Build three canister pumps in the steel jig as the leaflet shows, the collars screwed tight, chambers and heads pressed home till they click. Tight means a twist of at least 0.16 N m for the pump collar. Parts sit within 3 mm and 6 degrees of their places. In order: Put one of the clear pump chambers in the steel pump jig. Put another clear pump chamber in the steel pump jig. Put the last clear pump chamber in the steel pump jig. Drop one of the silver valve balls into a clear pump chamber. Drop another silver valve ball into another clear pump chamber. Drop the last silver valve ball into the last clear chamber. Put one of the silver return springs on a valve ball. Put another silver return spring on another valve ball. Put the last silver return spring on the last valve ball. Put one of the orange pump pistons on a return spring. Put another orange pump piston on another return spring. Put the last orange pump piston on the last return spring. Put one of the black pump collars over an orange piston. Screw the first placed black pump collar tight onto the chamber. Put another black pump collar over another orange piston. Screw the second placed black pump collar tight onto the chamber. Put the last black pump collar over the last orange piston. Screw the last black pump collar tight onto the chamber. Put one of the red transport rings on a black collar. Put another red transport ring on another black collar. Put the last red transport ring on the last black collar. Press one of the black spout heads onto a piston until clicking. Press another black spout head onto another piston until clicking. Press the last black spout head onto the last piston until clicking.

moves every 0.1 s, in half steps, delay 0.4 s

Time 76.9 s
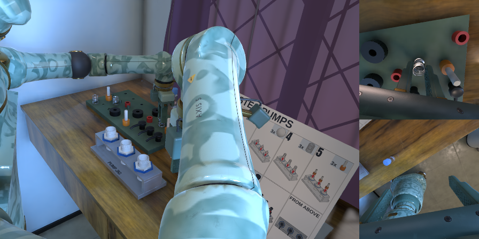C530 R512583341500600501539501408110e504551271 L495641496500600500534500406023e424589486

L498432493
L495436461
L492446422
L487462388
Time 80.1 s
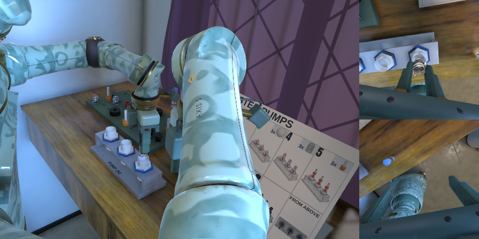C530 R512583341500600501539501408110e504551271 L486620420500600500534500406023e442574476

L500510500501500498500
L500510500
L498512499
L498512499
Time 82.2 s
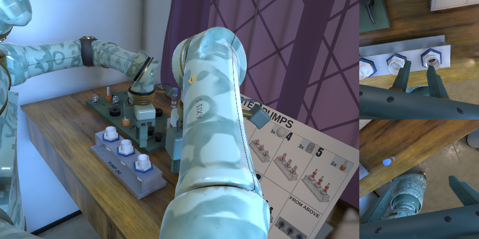C530 R512583341500600501539501408110e504551271 L481620433501600500534500406032e431575484

L450504629499498502500
L448506627
L450506629
L450506629
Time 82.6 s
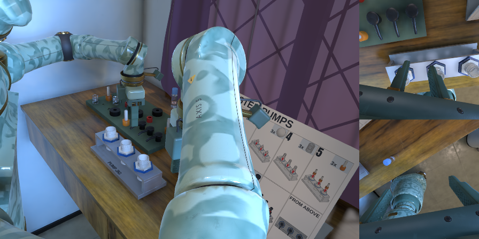C530 R512583341500600501539501408110e504551271 L473620456501600500534500406036e414576492

L450506627
L450508627
L450508627
L450508629
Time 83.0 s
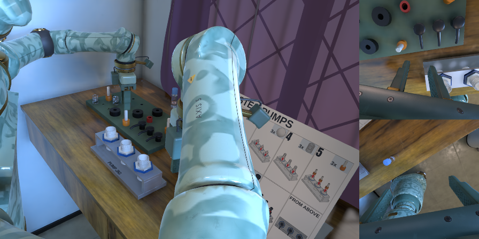C530 R512583341500600501539501408110e504551271 L462621486500600499534499406036e390576496

L453508626
L458520613
L464536594
L477548556
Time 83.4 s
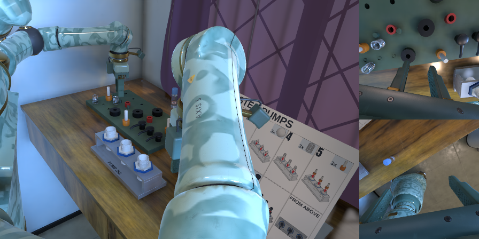C530 R512583341500600501539501408110e504551271 L453623510500600499534499406036e383575496

L492548521
L500530500
L501510498
L500500500
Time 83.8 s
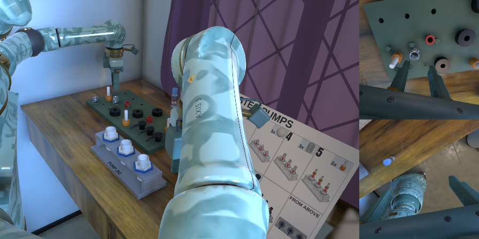C530 R512583341500600501539501408110e504551271 L445628532500600498534499406036e383576495

L500500500
hold
hold
hold
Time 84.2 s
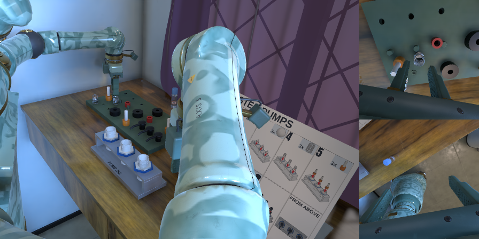C530 R512583341500600501539501408110e504551271 L445633533500600499534500406036e383578495

L501500498
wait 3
L500508500
L502520501
L502530501502500501500
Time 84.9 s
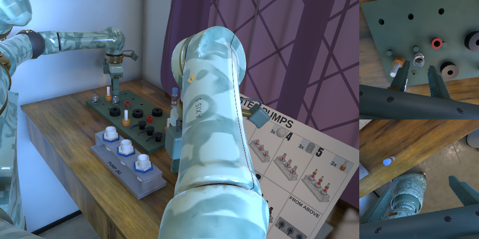C530 R512583341500600501539500408110e504551271 L445634532500600500534500406036e383578495

L500532500
L498524499
L498514499
L500506500
hold
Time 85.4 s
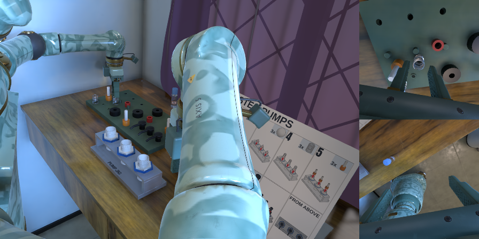C530 R512583341500600501539501408110e504551271 L445637533500600500535500406036e384579495

hold
L498498499500500500464
hold
hold
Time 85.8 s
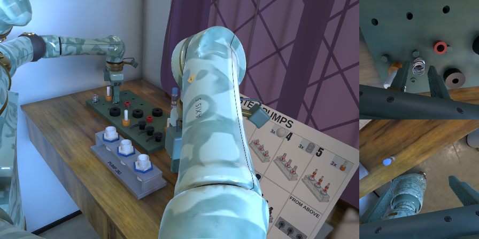C530 R512583341500600501539501408110e504551271 L445641533500600500535500406036e384580495

hold
hold
hold
hold
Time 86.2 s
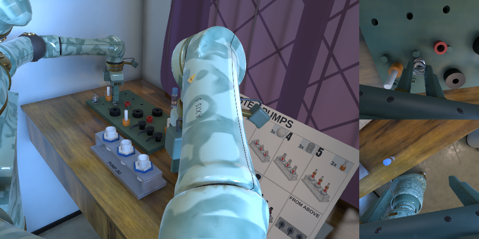C530 R512583341500600501539501408110e504551271 L445641533500600500535500406022e384580495

L500486500
L501472498
L501454498
L500444494
L508436467
L518436432
L527444402
L532458384498500499500
